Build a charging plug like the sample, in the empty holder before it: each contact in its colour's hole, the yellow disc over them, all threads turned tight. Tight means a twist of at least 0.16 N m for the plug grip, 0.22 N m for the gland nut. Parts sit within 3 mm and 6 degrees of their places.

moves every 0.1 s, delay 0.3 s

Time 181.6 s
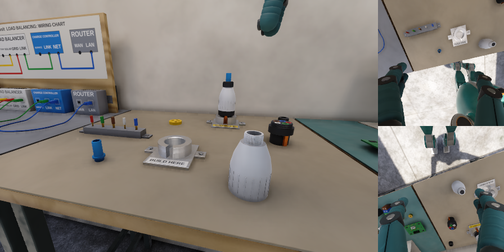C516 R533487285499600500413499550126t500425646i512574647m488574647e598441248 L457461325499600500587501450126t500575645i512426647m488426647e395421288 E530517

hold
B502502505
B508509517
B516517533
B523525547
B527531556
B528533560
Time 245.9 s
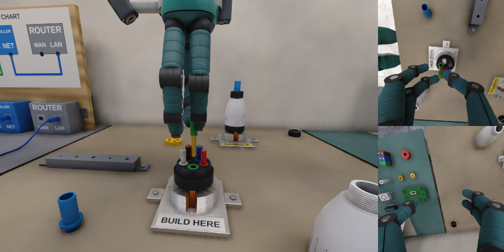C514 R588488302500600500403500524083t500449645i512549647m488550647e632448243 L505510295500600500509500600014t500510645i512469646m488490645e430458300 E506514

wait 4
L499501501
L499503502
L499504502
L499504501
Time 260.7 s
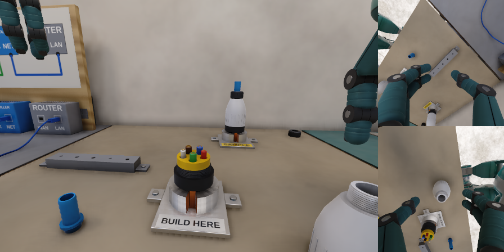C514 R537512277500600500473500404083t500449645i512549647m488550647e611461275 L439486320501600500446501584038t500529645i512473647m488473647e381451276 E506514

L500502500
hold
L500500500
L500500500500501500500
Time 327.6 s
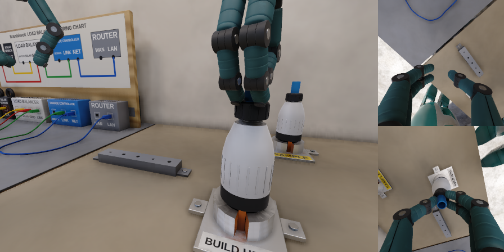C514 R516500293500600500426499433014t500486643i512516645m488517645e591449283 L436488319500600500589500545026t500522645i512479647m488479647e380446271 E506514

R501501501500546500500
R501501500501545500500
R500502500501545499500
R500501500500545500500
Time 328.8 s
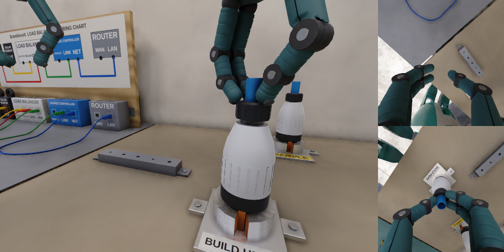C514 R516501292500600500470500596013t500486643i512516645m488517645e591442281 L436488319500600500589500545026t500522645i512479647m488479647e380446271 E506514

R500501501500545500500
R500502501500546500500
R500501501501545500500
R500501500501545500500
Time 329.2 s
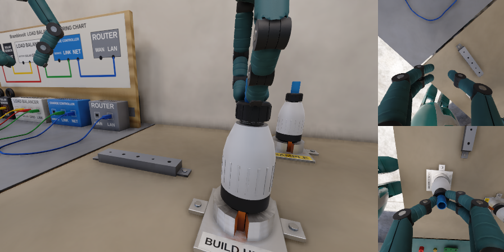C514 R516501292500600500536500593013t500486643i512516645m488517645e590439280 L436488319500600500589500545026t500522645i512479647m488479647e380446271 E506514

R500501500501542500500
R500501501500534500500
R500501501500523500500
hold
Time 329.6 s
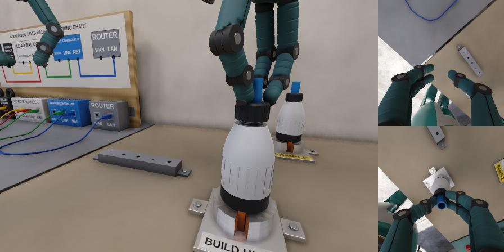C514 R516501292500600500586500551013t500486643i512516645m488517645e590436279 L436488319500600500589500545026t500522645i512479647m488479647e380446271 E506514

hold
R500501500500500500500
hold
hold
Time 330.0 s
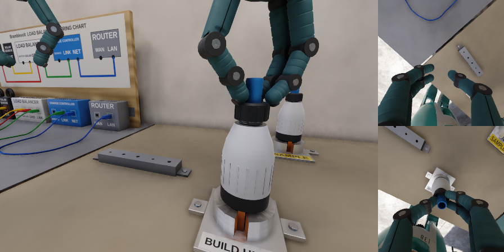C514 R516501292500600500597500526013t500486643i512516645m488517645e590436279 L436488319500600500589500545026t500522645i512479647m488479647e380446271 E506514

Rt500515493i500487495m500486495
Rt500505498i500496498m500495498
R500501500500498499500t500492502i500506501m500505501
R500501500500493499500t500487502i500510501m500509501
R499502500500474500500t500485503i500511502m500511502
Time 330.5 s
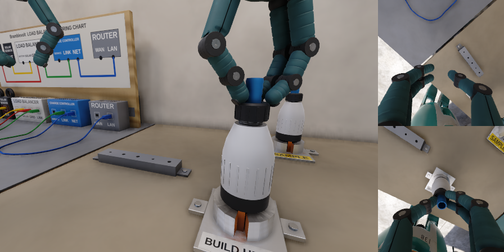C514 R516501292500600500597500525014t500486643i512516645m488517645e590436279 L436488319500600500589500545026t500522645i512479647m488479647e380446271 E506514

R499502499500455500500t500486503i500507501m500507501e501508503
R500502499500444500500t500489502i500503500m500502500
R501503499499442499500t500491502
R501502499499442499500t500497501
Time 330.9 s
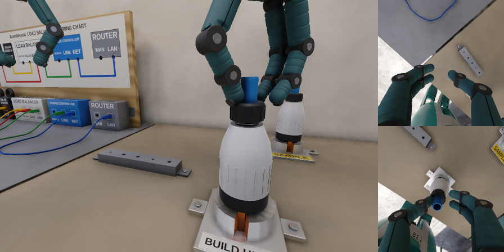C514 R516500292500600501583500556033t500476644i512526647m488526647e590437279 L436488319500600500589500545026t500522645i512479647m488479647e380446271 E506514

R500500500500442500500t500503500e501507502
R500500500500443500500t500505499
R500500500499443500500
R501500500499443500500
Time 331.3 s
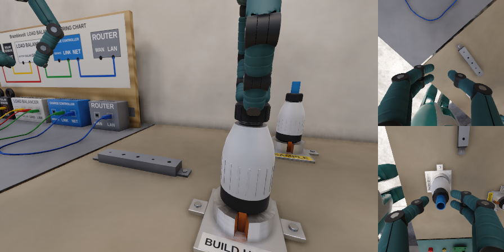C514 R516501292500600500512500599041t500468646i512526646m488526647e591442281 L436488319500600500589500545026t500522645i512479647m488479647e380446271 E506514

R501500501500443500500
R501500500500443500500t500501500
R500501500499443500500e500507502
R500501501499443499500
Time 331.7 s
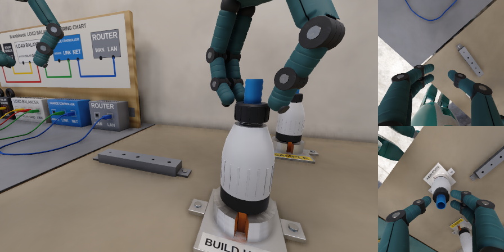C514 R516501292500600501434499575037t500472645i512526646m488526647e591447282 L436489319500600500589500545026t500522645i512479647m488479647e380446271 E506514

R500500501500444500500
R500500501500443500500
R500500500499443500500
R499500500499443500500e496508503
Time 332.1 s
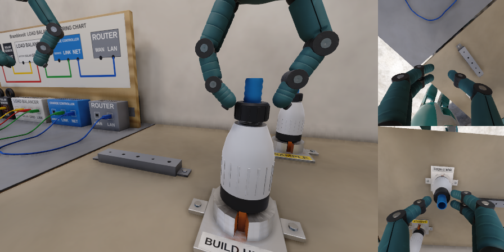C514 R516501293499600500400499501036t500473645i512526646m488526647e591451283 L435488319500600500589500545026t500522645i512479647m488479647e380446271 E506514

R499500501499443500500
R500500501500443500500
R500500500500443500500e498506502
R499501500500443499500e499496500
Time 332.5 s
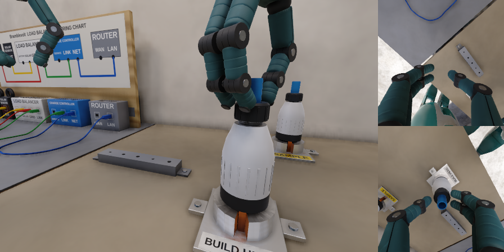C514 R516501293499600499432499426036t500473645i512526646m488526647e590455284 L435488319500600500589500545026t500522645i512479647m488479647e380446271 E506514

R499500500500443499500e499493499
R499499500499443500500
R499501499499443500500
R499501499499443500500e498507502
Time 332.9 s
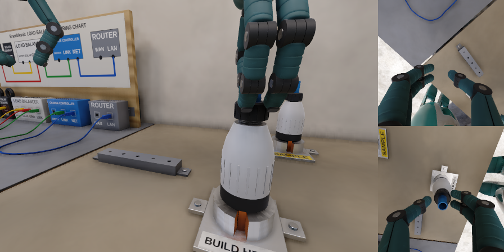C514 R516501293501600500510500401036t500473645i512526646m488526647e589454285 L435488319500600500589500545026t500522645i512479647m488479647e380446271 E506514

R500500500499446500500
R500500500500456500500
R500500500500468500500
R500500500500483500500
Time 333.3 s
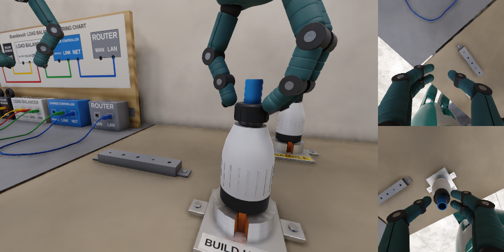C514 R516501293500600500580499440036t500473645i512526646m488526647e589458285 L435489319500600500589500545026t500522645i512479647m488479647e380446271 E506514

R500500500500494500500
hold
hold
Rt500504500i500497500m500496500
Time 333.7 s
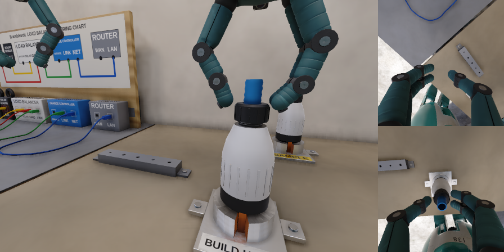C514 R516501293500600500594500466036t500473645i512526646m488526647e588460286 L436489319500600500589500545026t500522645i512479647m488479647e380446271 E506514

Rt500505500i500496500m500495500
R499500500500501500500t500505500i500496500m500495500
Rt500505500i500496500m500495500
R500500500500502500500t500505500i500496500m500499500
R500500500500507500500t500499500i500496501
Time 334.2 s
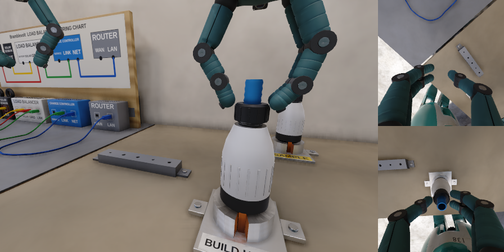C514 R516501293500600500594500466029t500477645i512524646m488522647e588460286 L436489319500600500589500545026t500522645i512479647m488479647e380446271 E506514

R501500500500526500500t500499500i500496501
R501501500500545500500t500506498i500498499m500495499e503492498
R500501501501554500500t500517494i500492496m500488496
R500500501501556500500t500522491i500489495m500483494
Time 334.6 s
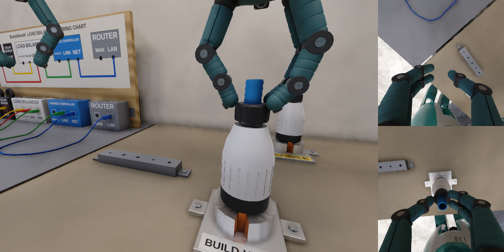C514 R516501293501600500591500458026t500478646i512520647m488522647e588459286 L436489319500600500589500545026t500522645i512479647m488479647e380446271 E506514

R500500500501557500500i500489496m500482494
R501502500500557500500t500513495m500485495e502492498
R501503500500557500500t500513494i500491497
R501503501501557500500t500514494i500490497m500486496
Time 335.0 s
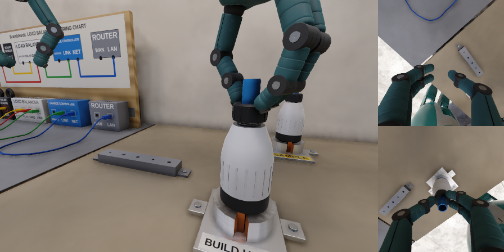C514 R516501293500600500534500406014t500486643i512516645m488519645e589455285 L436488319500600500589500545026t500522645i512479647m488479647e380446271 E506514

R501503500501557500500t500515493i500490496m500486495e503492497
R501503500501557500500i500489496m500485495
R501503500500557500500t500517492
R500503500500557500500t500518491i500488495m500484494e502491497
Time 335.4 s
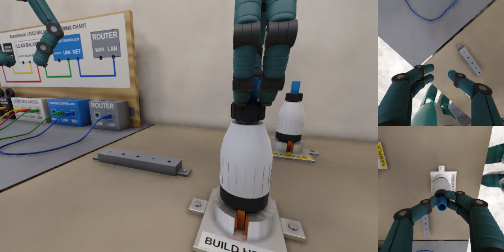C514 R516500293500600500453500412013t500486643i512515645m488518645e590451284 L435488319500600500589500545026t500522645i512479647m488479647e380446271 E506514

R501503500501557500500
R501503500501557500500
R501503500500557500500t500520490i500486494m500482493
R500503501500556500500e500490497
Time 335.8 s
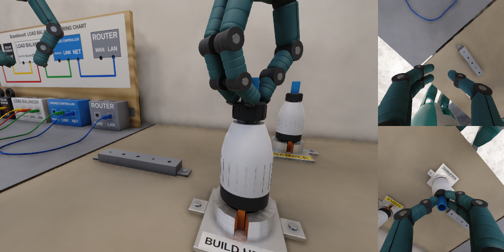C514 R516500292500600500403500477013t500486643i512515645m488518645e591447282 L436488319500600500589500545026t500522645i512479647m488479647e380446271 E506514

R500503501500556500500
R500503501501557500500
R501503500501557500500e500491497
R500503500500557500500
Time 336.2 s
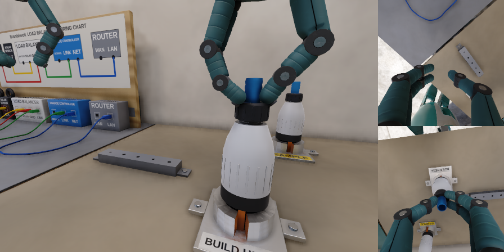C514 R516501292500600500417500556013t500486643i512515645m488518645e591443281 L436488319500600500589500545026t500522645i512479647m488479647e380446271 E506514

R500503501500557500500e499488496
R500502501501557500500
R501502501501557500500
R501502501501557500500
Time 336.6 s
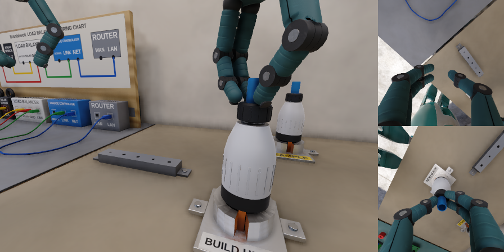C514 R516501292500600500486500599013t500486643i512515645m488518646e590438280 L436488319500600500589500545026t500522645i512479647m488479647e380446271 E506514

R501502501501557500500e498488496
R500502501501555500500
R501502501500545500500
R501502500500532500500
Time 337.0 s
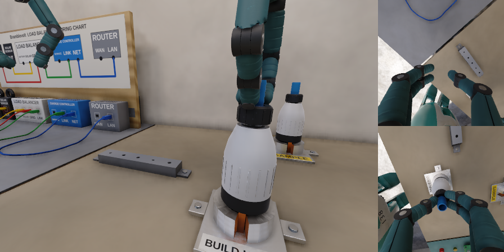C514 R516501292500600500564500576013t500486643i512515645m488518646e589434278 L436489319500600500589500545026t500522645i512479647m488479647e380446271 E506514

R500502500500517500500
R500502500
hold
hold
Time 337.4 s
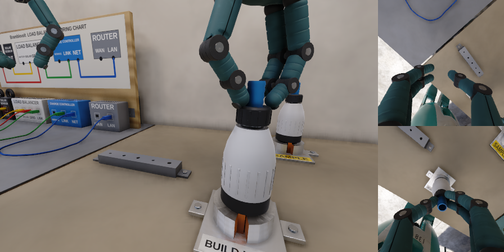C514 R516502292500600500596500528013t500486643i512515645m488518646e589432277 L436489319500600500589500545026t500522645i512479647m488479647e380446271 E506514

R500500500500500500500
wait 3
R500501500t500518491i500487495m500483494
R500502499500499500500t500508496i500495498m500491497
R500502499500498500500t500494501i500506501m500502500
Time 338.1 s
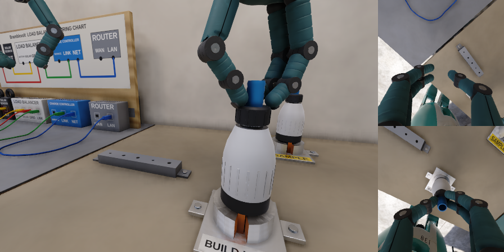C514 R516501292500600500597500526013t500486643i512515645m488518646e589432277 L436489319500600500589500545026t500522645i512479647m488479647e380446271 E506514

R501502500500494500500t500487502i500511501m500507501
R501502500500475500500t500485502i500512501m500509501
R501502499500455500500t500486502i500507501
R501503498500445499500t500488502m500503500
R501503499500443499500e502511504
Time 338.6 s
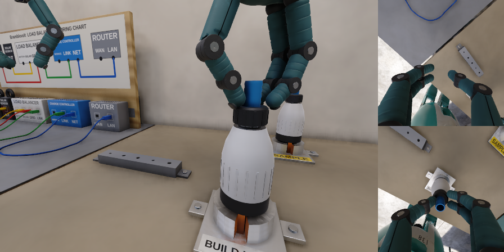C514 R516501292500600500591500541028t500479644i512523646m488523646e589433277 L436489319500600500589500545026t500522645i512479647m488479647e380446271 E506514

R500501500500442500500t500499501
R500499500499443500500t500504500
R501500500499444499500e502509503
R501500500500443500500t500503499
